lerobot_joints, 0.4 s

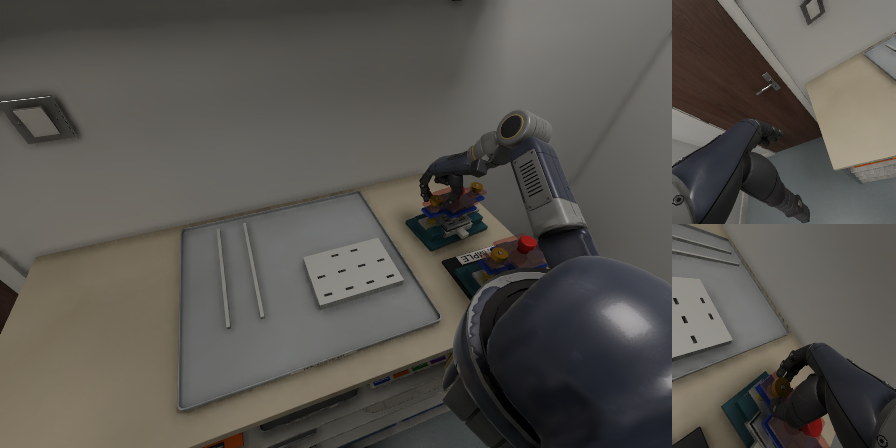R joints 84 65 -52 66 76 -84 -44, 437 -578 125, -1 0 -100, 97 24 -1, 32, tips 15 24 124, 24 70 125, 7 70 125, -10 40 61, -22 39 56. L joints 94 90 -44 97 93 -99 4, 367 450 347, 0 0 -100, -100 0 0, 96, tips 15 12 123, 21 -106 124, 4 -106 125, -13 -107 122, -28 -104 102. Torso joints 596. Base. Head -34 44. Camera 99 -47 601, 59 -41 -70, -57 -83 0
{"right_j1.pos": 84.0, "right_j2.pos": 65.2, "right_j3.pos": -52.3, "right_j4.pos": 66.4, "right_j5.pos": 75.8, "right_j6.pos": -84.1, "right_j7.pos": -44.2, "right_grip.pos": 33, "right_thumb_x.pos": 15.0, "right_thumb_y.pos": 23.7, "right_thumb_z.pos": 123.9, "right_index_x.pos": 24.2, "right_index_y.pos": 70.3, "right_index_z.pos": 125.0, "right_middle_x.pos": 6.9, "right_middle_y.pos": 70.2, "right_middle_z.pos": 125.2, "right_ring_x.pos": -9.8, "right_ring_y.pos": 40.0, "right_ring_z.pos": 61.5, "right_little_x.pos": -21.6, "right_little_y.pos": 39.3, "right_little_z.pos": 55.9, "left_j1.pos": 93.8, "left_j2.pos": 89.5, "left_j3.pos": -43.5, "left_j4.pos": 97.2, "left_j5.pos": 93.2, "left_j6.pos": -99.3, "left_j7.pos": 4.4, "left_grip.pos": 100, "left_thumb_x.pos": 15.1, "left_thumb_y.pos": 12.0, "left_thumb_z.pos": 123.1, "left_index_x.pos": 21.1, "left_index_y.pos": -105.7, "left_index_z.pos": 124.2, "left_middle_x.pos": 4.0, "left_middle_y.pos": -106.2, "left_middle_z.pos": 125.3, "left_ring_x.pos": -12.5, "left_ring_y.pos": -106.9, "left_ring_z.pos": 121.5, "left_little_x.pos": -28.1, "left_little_y.pos": -104.4, "left_little_z.pos": 102.2, "t1.pos": 596.2, "forward.pos": 0.0, "left.pos": 0.0, "turn_left.pos": 0.0, "pan.pos": -34.4, "tilt.pos": 44.0}

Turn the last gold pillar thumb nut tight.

{"right_j1.pos": 76.2, "right_j2.pos": 71.7, "right_j3.pos": -50.2, "right_j4.pos": 47.1, "right_j5.pos": 85.8, "right_j6.pos": -96.1, "right_j7.pos": -76.4, "right_grip.pos": 24, "right_thumb_x.pos": 15.0, "right_thumb_y.pos": 27.7, "right_thumb_z.pos": 123.9, "right_index_x.pos": 24.2, "right_index_y.pos": 66.3, "right_index_z.pos": 125.0, "right_middle_x.pos": 5.9, "right_middle_y.pos": 65.2, "right_middle_z.pos": 125.2, "right_ring_x.pos": -9.7, "right_ring_y.pos": 40.1, "right_ring_z.pos": 66.0, "right_little_x.pos": -20.7, "right_little_y.pos": 39.3, "right_little_z.pos": 60.0, "left_j1.pos": 93.9, "left_j2.pos": 89.5, "left_j3.pos": -43.4, "left_j4.pos": 97.3, "left_j5.pos": 93.3, "left_j6.pos": -99.3, "left_j7.pos": 4.3, "left_grip.pos": 100, "left_thumb_x.pos": 15.1, "left_thumb_y.pos": 12.0, "left_thumb_z.pos": 123.1, "left_index_x.pos": 21.1, "left_index_y.pos": -105.7, "left_index_z.pos": 124.2, "left_middle_x.pos": 4.0, "left_middle_y.pos": -106.2, "left_middle_z.pos": 125.3, "left_ring_x.pos": -12.5, "left_ring_y.pos": -106.9, "left_ring_z.pos": 121.5, "left_little_x.pos": -28.1, "left_little_y.pos": -104.4, "left_little_z.pos": 102.2, "t1.pos": 596.2, "forward.pos": -0.1, "left.pos": -0.1, "turn_left.pos": 0.0, "pan.pos": -34.4, "tilt.pos": 44.0}
